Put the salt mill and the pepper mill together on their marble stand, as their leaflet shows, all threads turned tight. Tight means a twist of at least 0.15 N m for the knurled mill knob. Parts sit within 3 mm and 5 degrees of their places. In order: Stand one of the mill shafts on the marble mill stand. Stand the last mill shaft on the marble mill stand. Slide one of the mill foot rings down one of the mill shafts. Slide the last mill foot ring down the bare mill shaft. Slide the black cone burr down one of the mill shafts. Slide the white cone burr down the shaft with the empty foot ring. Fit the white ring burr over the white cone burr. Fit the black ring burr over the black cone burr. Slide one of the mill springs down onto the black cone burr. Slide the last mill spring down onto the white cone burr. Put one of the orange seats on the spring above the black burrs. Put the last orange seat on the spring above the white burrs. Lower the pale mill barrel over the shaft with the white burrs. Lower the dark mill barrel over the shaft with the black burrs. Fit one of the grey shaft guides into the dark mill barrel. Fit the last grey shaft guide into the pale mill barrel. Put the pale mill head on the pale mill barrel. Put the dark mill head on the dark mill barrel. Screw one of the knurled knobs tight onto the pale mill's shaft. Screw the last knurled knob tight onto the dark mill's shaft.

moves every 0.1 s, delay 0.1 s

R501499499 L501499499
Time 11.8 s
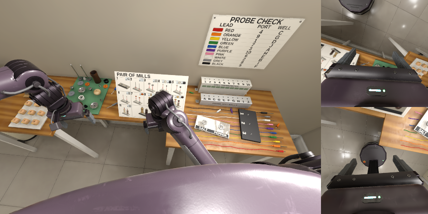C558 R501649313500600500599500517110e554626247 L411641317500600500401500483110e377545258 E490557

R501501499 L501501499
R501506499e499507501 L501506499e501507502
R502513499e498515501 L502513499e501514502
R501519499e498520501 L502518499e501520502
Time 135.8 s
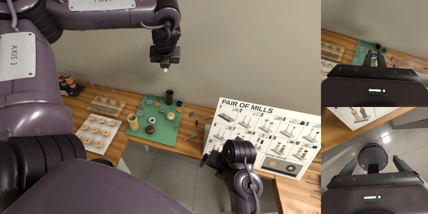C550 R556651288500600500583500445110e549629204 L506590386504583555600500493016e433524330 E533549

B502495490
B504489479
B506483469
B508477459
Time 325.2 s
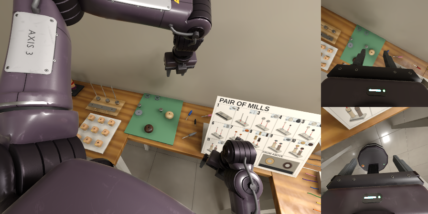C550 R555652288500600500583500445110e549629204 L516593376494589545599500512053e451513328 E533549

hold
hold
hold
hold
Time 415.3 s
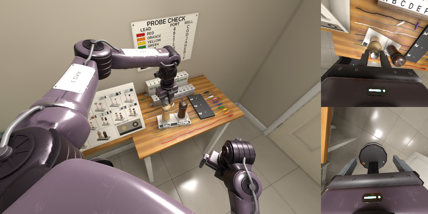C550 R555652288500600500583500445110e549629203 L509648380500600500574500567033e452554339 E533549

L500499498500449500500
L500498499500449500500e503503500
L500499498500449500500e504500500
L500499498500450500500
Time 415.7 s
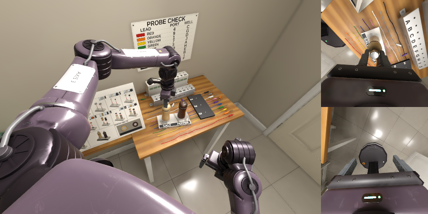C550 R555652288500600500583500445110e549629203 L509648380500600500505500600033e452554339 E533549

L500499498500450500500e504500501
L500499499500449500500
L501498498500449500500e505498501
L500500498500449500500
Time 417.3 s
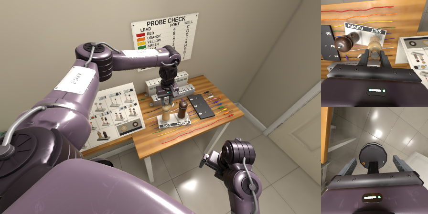C550 R555652288500600500583500445110e549629203 L509648380500600500403500475029e452556339 E533549

hold
hold
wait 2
L500499498501513500500
L500499498501527500500
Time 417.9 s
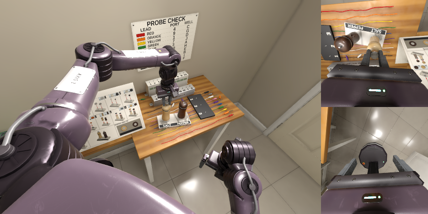C550 R555652288500600500583500445110e549629203 L509648380500600500403500478023e452556339 E533549

L500499499500538500500
L500499499500546500500e506491501
L500499499500550500500
L500499498501550500500
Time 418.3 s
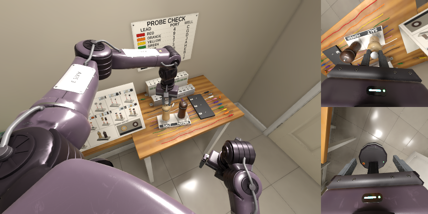C550 R556652288500600500583500445110e549629203 L509648380500600500408500539023e453552339 E533549

L500499498501550500500
L500499499500550500500e508490500
L500499499500550500500
L500499498501551500500
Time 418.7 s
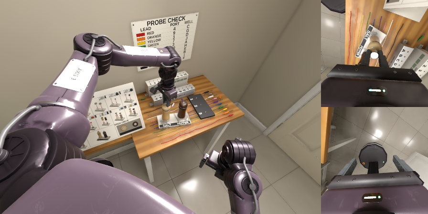C550 R556652288500600500583500445110e549629203 L509648380501600500461501592023e454549339 E533549

L500499498501551500500
L500499499501550500500
L500499499501550500500e504501500
L501499499501550500500
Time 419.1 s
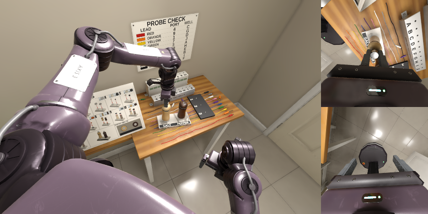C550 R555652288500600500583500445110e549629203 L509648380500600500536500593023e455547339 E533549

L500500499501551500500e504501500
L501500499501551500500
L501500499501550500500e503501500
L501500499501551500500e502502500
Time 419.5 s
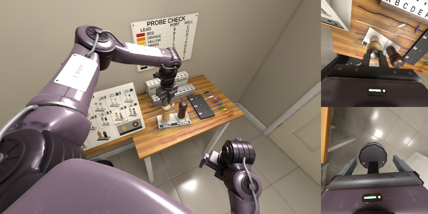C550 R556652288500600500583500445110e549629203 L509648380500600500591500541023e456546339 E533549

L500500499500551499500e500502500
L500500498500551499500e499505501
L500500498500550500500
L500500498500550500500e503501500
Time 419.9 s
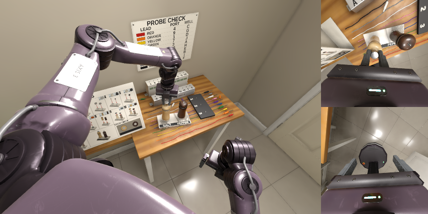C550 R555653288500600500583500445110e549628203 L509649380500600500594500465023e456547339 E533549

L500500498500551500500e501503500
L500500498500551500500e502502500
L500500499500550500500e503501500
L500500498500550500500e502501500
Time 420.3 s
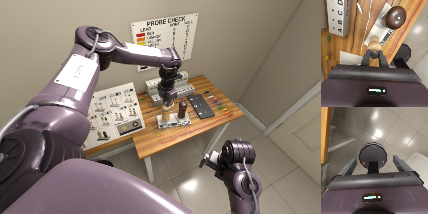C550 R555652288500600500583500445110e549629203 L509648380500600500543500410023e455546339 E533549

L500500498500551500500e502501500
L500500498500551500500
L500500499500550500500e505500500
L500500499500548500500e502504501
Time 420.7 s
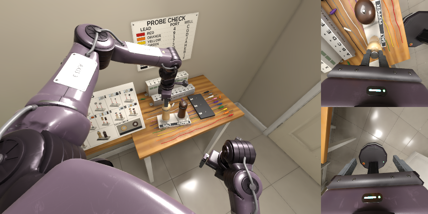C550 R555651288500600500583500445110e549629204 L509648380500600500467500406023e456545339 E533549

L500500498500538500500
L500500498500525500510
L500500498500513500509
hold
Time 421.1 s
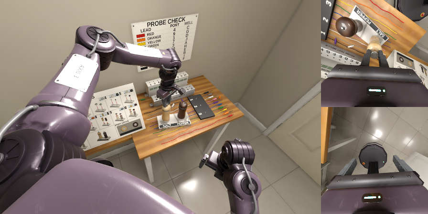C550 R556653288500600500583500445110e549629203 L509649380500600500426500433023e456546339 E533549

hold
hold
hold
L500498498501498500500
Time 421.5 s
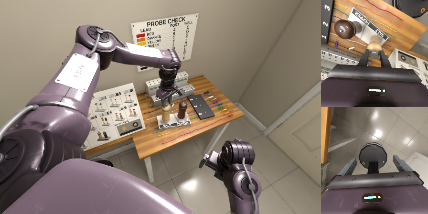C550 R555653288500600500583500445110e549629203 L509649380500600500425500434032e456546339 E533549

L500498498501487500500
L500498499500474500500
L500499499500462500500
L500499498500454500500
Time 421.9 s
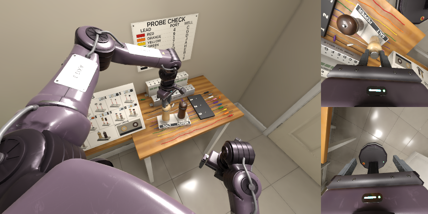C550 R555653288500600500583500445110e549629203 L509649380500600500446500416032e455548339 E533549

L500499498500450500500
L500499499500449500500
L500499498500449500500
L500499498500450500500
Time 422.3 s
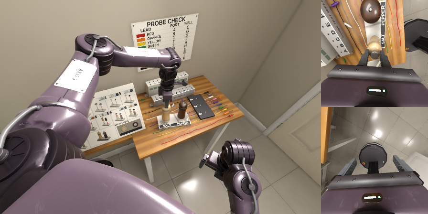C550 R555653288500600500583500445110e549629203 L509649380500600500519500402032e453552339 E533549

L500499498500450500500
L500499498500449500500e502507501
L500499499500449500500e504499500
L500499498500450500500
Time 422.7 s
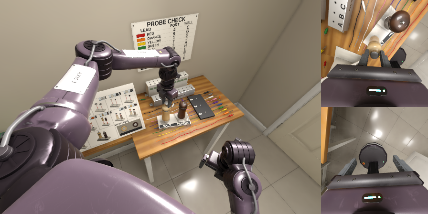C550 R555652288500600500583500445110e549629203 L509649380500600500583500444032e453554339 E533549

L501498498501450500500e503499501
L500499498500449500500
L501499498500449500500e505501501
L499500498500449500500
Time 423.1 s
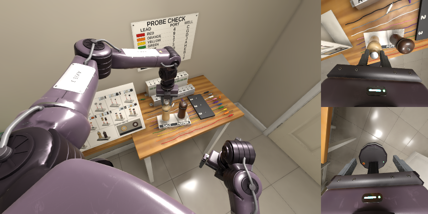C550 R555652288500600500583500445110e549629203 L509648380501600500598499518032e452554339 E533549

L500499499500450500500e504501501
L500499498500449500500
L501498498500449500500e504500500
L499499498500449500500e504498501
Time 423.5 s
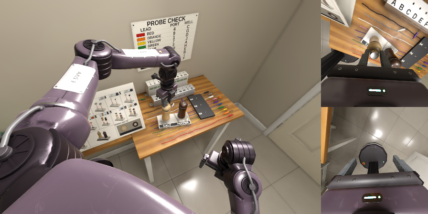C550 R555652288500600500583500445110e549629203 L509648380500600500558500582032e452555339 E533549

L501498499500450500500e505497499
L500500498500450500500
L500499498500449500500e503502500
L499499498500449500500e503500500
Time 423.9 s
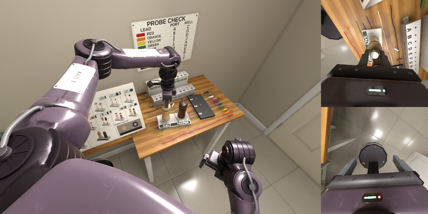C550 R555652288500600500583500445110e549628203 L509648380500600500484500599032e452554339 E533549

L500499499500449500500e505499500
L500499498500449500500
L501498498500450500500e504502500
L500500498500450500500e505499501
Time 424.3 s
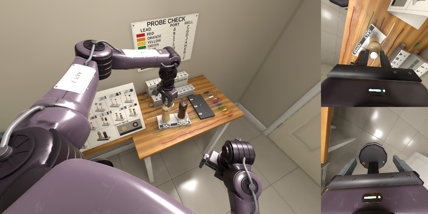C550 R555652288500600500583500445110e549629203 L509649380500600500419500559032e452555339 E533549

L501498499500449499500
L500499498500451500500
L499499498500462500500
L500499498500475500500
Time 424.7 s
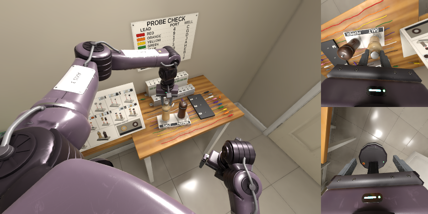C550 R555652288500600500583500445110e549629203 L509648380500600500401500489032e452557339 E533549

L500499498500488500500
hold
hold
L500499499500500500482
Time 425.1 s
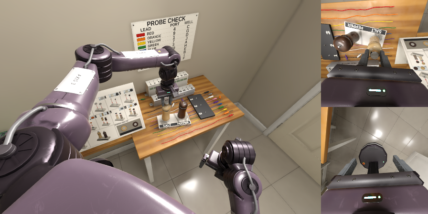C550 R555652288500600500583500445110e549629203 L509648380500600500404500473032e452557339 E533549

hold
L500499498
hold
hold
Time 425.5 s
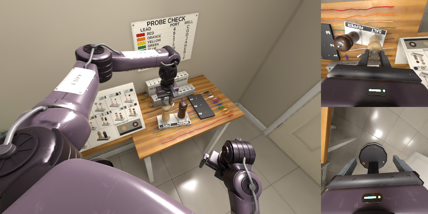C550 R555652288500600500583500445110e549629203 L509648380500600500404500473027e452558339 E533549

hold
hold
hold
L500499498500513500500e505496501
L500499498500527500500
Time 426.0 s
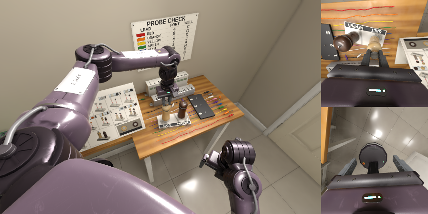C550 R556652288500600500583500445110e549629203 L509648380500600500402500481023e452556339 E533549

L501499498501538500500
L501499498501546500500
L500499499500550500500e507490500
L500499499500550500500
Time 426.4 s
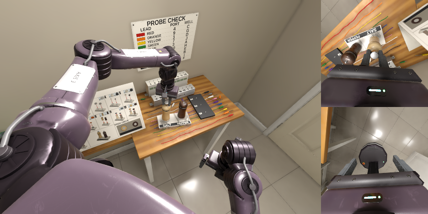C550 R556652288500600500583500445110e549629203 L509648380500600500411500546023e453553339 E533549

L500499499500550500500
L500499498501551500500
L500499498501551500500e508490499
L500499498500551500500
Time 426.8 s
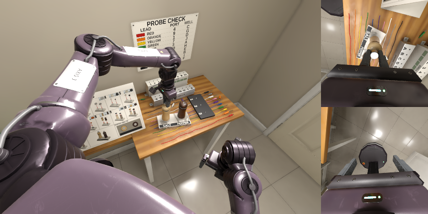C550 R556652288500600500583500445110e549629203 L509648380500600500468500595023e454549339 E533549

L500499499500551500500
L500499499501550500500
L500499498501550500500e506498500
L500499498501551500500e502502501
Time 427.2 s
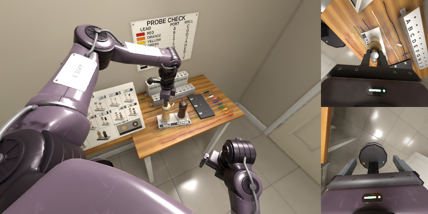C550 R555652288500600500583500445110e549629203 L509648380500600500544500590023e455546339 E533549

Re500498502 L500499499501550500500e503504501
L500499499501550500500
L500499499501551500500e503502500
L501499499500551500500
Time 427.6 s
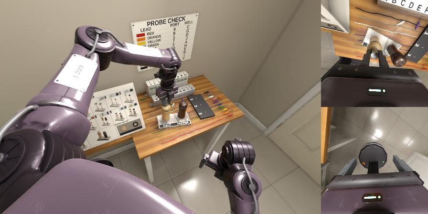C550 R555652288500600500583500445110e549629203 L509649380500600500594500533023e455547339 E533549

L501499499500550500500e504501500
L500499498501551500500e502502500
L500499498501551500500e502501500
L500499499500551500500e503502500
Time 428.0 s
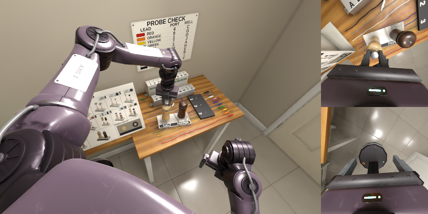C550 R555652288500600500583500445110e549629203 L509649380500600500591500458023e455546339 E533549

L500499499500550500500
L500499498500551500500e503502500
L500499498500551500500e501505501
L500499498500550500500
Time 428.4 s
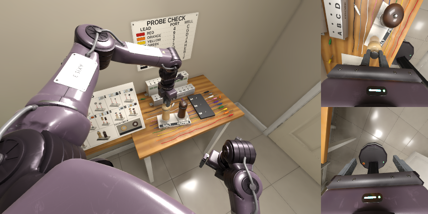C550 R555652288500600500583500445110e549629203 L509649380500600500535500406023e455547339 E533549

L500499498500550500500e503500500
L500499498500551500500e504504500
L500499499500551500500
L500499499500549500500
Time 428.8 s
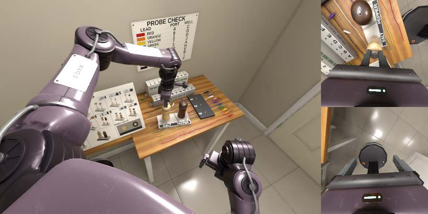C550 R555652288500600500583500445110e549629203 L509649380500600500460500409023e455546339 E533549

L501499498500538500500
L501499498500525500510
L500499498501513500509
hold
